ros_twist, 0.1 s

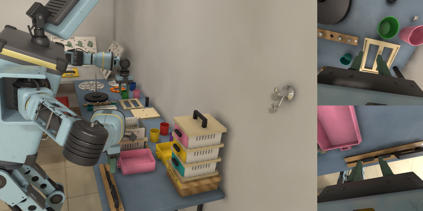R 312 -279 74, -1 0 -100, 0 -100 0, 48. L 550 493 84, -1 0 -100, 100 -1 -1, 40. Base. Camera 144 -1155 738, 34 85 -40, 94 -35 6

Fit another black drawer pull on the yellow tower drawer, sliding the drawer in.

right_twist: {linear: {x: -0.046, y: 0.019, z: -0.045}, angular: {x: 0.00, y: 0.00, z: 0.00}}
right_gripper: {position: 0.048}
left_twist: {linear: {x: 0.000, y: 0.000, z: 0.000}, angular: {x: 0.00, y: 0.00, z: 0.00}}
left_gripper: {position: 0.040}
cmd_vel: {linear: {x: 0.000, y: 0.000}, angular: {z: 0.00}}
